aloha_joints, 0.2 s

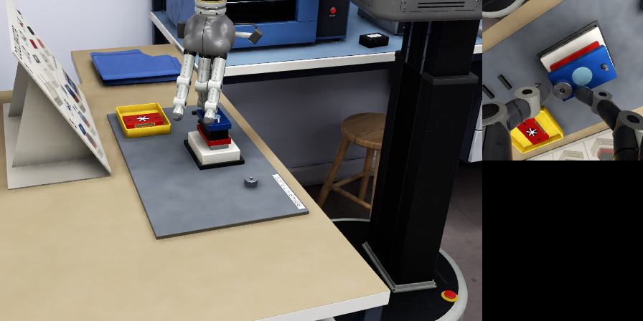R joints -29 41 -3 103 -8 42 -51, 546 249 962, 0 0 -100, 42 91 0, 30, tips 0 -28 176, 30 120 161, 0 26 178, -30 122 159. Torso joints 884. Camera 765 1437 1458, -21 -86 -47, -97 22 3
[-0.510, 0.719, -0.045, 1.800, -0.137, 0.724, -0.886, 0.20, 0.000, -0.028, 0.176, 0.030, 0.120, 0.161, 0.000, 0.026, 0.178, -0.030, 0.122, 0.159, 0.884]

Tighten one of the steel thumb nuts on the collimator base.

[-0.406, 0.721, 0.082, 1.800, -0.266, 0.725, -1.252, 0.20, 0.000, -0.027, 0.176, 0.030, 0.123, 0.158, 0.000, 0.025, 0.178, -0.030, 0.126, 0.155, 0.884]
